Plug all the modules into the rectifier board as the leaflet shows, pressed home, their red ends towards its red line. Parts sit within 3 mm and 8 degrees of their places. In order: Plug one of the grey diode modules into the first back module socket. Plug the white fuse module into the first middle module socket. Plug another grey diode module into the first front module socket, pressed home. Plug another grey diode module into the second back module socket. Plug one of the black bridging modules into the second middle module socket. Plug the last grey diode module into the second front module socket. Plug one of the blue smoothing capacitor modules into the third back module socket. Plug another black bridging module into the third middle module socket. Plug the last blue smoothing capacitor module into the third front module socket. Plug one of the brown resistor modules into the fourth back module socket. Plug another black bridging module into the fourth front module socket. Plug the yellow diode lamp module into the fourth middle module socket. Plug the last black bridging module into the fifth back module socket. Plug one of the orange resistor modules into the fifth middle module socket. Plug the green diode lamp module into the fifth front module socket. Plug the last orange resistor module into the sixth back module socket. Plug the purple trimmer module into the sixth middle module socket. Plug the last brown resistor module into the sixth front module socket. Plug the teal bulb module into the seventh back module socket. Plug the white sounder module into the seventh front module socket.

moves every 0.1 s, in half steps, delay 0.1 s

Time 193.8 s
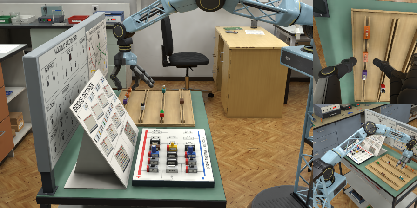C519 R459627679501600500600499496046t500464676i530625657m500533678r470624657e552513627

R500498500
R500502500t500502500m500498500
R504516499t500505500m500495500
R506530499t500509500m500492500
R504534499t500511500m500490500
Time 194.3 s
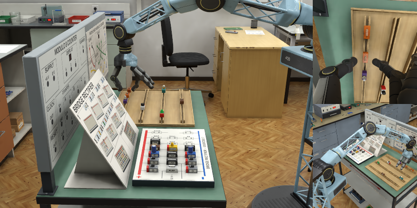C519 R459630679500600500600500496037t500468676i530625657m500529678r470624657e551514627

R502528500t500512500m500489500
R502516500t500512500m500488500
Rt500505499i500499501m500493498r500499501
R500500500t500516493i500495504m500476489r500495504
Rt500528485i500493506m500459475r500493506
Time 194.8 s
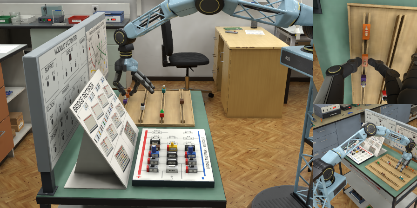C519 R460634679500600500600500496013t500480675i530623658m500517677r470623658e551516627

Rt500536480i500492506m500450466r500492506
Ri500492506r500492506
Ri500492506r500492506
Ri500492505r500492505
R500496500i500492505r500492505
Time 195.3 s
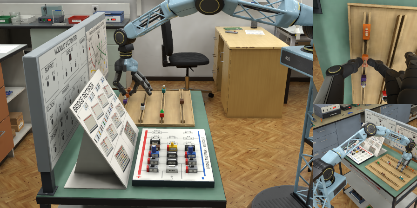C519 R459634679500600500600500496010t500482675i530611667m500516676r470611668e551516627

R500482500i500492505r500492505
R503464494i500492505r500492505
R513448472500496500500i500492504r500492505e516456466
R523444443500492500500i500491504r500494503e524442443
R531454416500484500500
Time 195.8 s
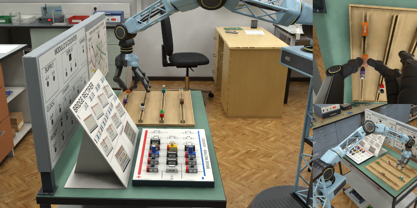C519 R462625673500600500600500499010t500482674i530599674m500516676r470599675e554508621

R538472401500474498500
R541486396500468498500i500498501r500497501
R542494394500466498500
R541498396501464496500
R541500398501462496500
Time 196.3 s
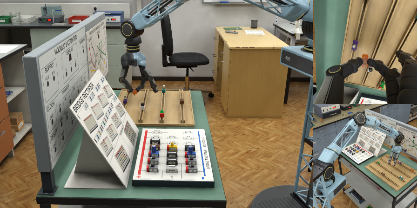C519 R472621647500600501596500527010t500482674i530595676m500516676r470595676e563494604

R539500399501462496500
R538500403500462498500
R538498405500462498500
R537500407500462498500
R535498409502462498500
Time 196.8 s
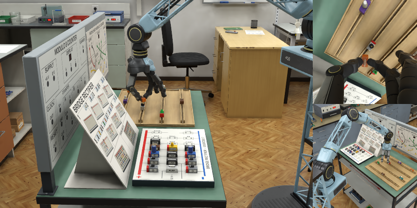C519 R483621621501600502581498558010t500482674i530594676m500516676r470595676e572485592

R535500409502462498500
R537500409500462498500
R537500409500462498500
R537500409500462498500e534486457
R536500405500462498500
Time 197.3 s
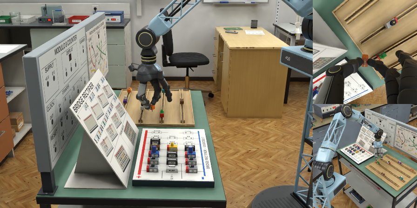C519 R492621597501600504556496583010t500482674i530594676m500516676r470595676e581480581

R540500402500462498500
R540500402502462498500
R541500400502462498500
R542502394500462498500
R542504394500466500500
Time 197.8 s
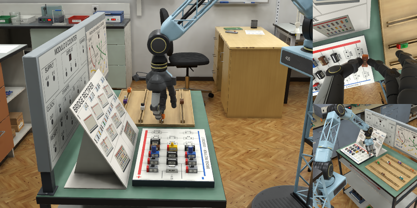C519 R503621571501600505524495597010t500482674i530594676m500516676r470595676e590477570

R541508398500470500500
R540518402500476500500
R534530415500482500500
R522536445500490500500
R509536475
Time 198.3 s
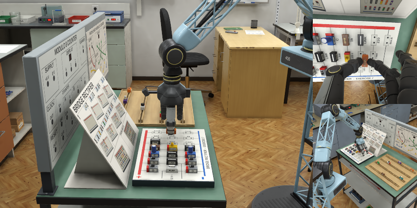C519 R512627548499600506504494600010t500482674i530594676m500516676r470595676e596480560

R501524494
hold
hold
hold
R500502502498498500500
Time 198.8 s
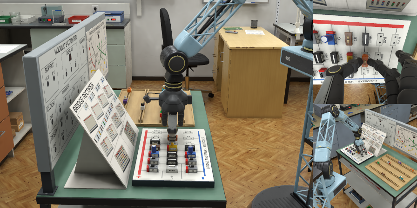C519 R512630547499600506505494600010t500482674i530594676m500516676r470595676e596482559

R502504502496498501500
R502510502
R500516500498500500500
R500524500
R500534500
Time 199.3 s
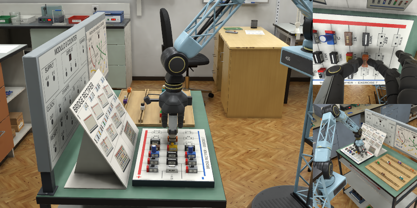C519 R512631547499600504504496600010t500483674i530594676m500516676r470595676e594482561

R500544502
R500552502
R500554502
R500532502
R500502500
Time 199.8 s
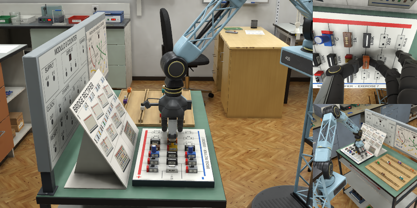C519 R512635547499600503504497600010t500485673i530594676m500518676r470595676e593485560

hold
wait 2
R498504500
hold
R498502500
R498498500
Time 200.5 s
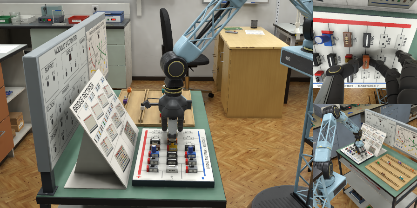C519 R512635547500600504504496600010t500485673i530594676m500518677r470595676e593485560

R498492500
R500490500
R500492500
R498494500
hold
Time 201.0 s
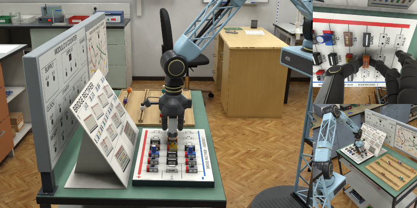C519 R512633547499600504504496600010t500485673i530594676m500518677r470595676e594484560

hold
R500484500
R499464504
R489450528500504500500
R477448559500508500500
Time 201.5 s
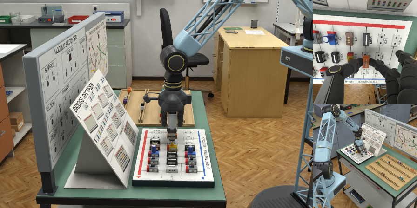C519 R511627549499600504505496600010t500485673i530594676m500518677r470595676e595480562

R466462587500516500500
R459478600502524498500
R458492606502532498500
R457498604502534498500
R458498606502538498500
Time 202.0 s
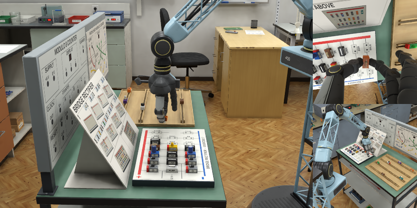C519 R501621574501600505527495596010t500485673i530594676m500518677r470595676e589478572

R459498604504538499500
R459500600504538499500
R460502596502538498500
R460500596502538498500
R462500595502538498500
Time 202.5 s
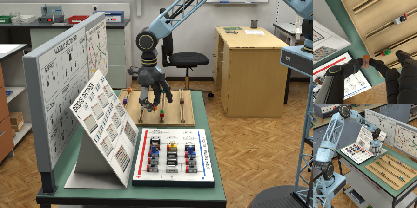C519 R490621600505600506559492581010t500485673i530594676m500518677r470595676e579484580

R463500593502538498500
R463500593502538498500
R462500595502540498500
R463500593502538498500
R461500594500538498500
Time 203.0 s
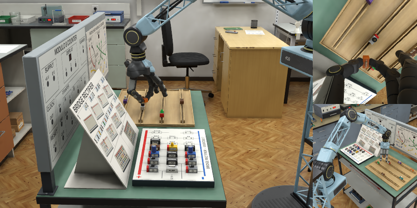C519 R481621625509599506583489555010t500485673i530594676m500518677r470595676e568492591

R461500594500538498500
R459500600500538498500
R459500602500538498500
R459502604500538498500
R458504606500536498500
